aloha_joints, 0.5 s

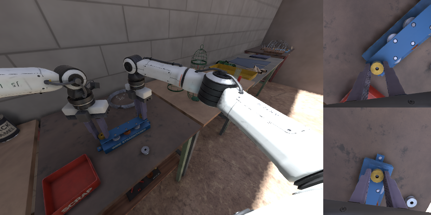R joints 92 8 -85 52 89 -95 -75, 586 -70 926, 0 0 -100, -87 -49 1, 30. L joints 112 23 -116 83 -67 76 40, 515 118 927, 0 0 -100, -23 -97 0, 30. Torso joints 324. Base. Camera 152 -29 1306, 75 -26 -61, -33 -94 0
[1.951, 0.393, -2.021, 1.455, -1.175, 1.333, 0.698, 0.23, 1.604, 0.139, -1.491, 0.916, 1.545, -1.663, -1.308, 0.23, 0.324, 0.000, 0.000, 0.000]

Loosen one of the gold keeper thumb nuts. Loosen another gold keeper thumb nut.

[2.028, 0.352, -2.133, 1.452, -1.078, 1.272, 1.761, 0.15, 1.609, 0.143, -1.488, 0.920, 1.551, -1.662, -2.402, 0.15, 0.324, 0.000, 0.000, 0.000]
